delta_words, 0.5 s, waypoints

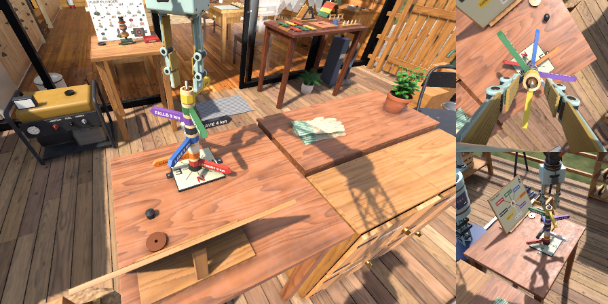R -108 262 577, 0 100 -1, -94 0 35, 56. Base. Camera 617, 2 68 74, 100 -3 0

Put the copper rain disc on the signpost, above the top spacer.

R left 9 up 28 near 28 ccw 2 open 5 B500500500
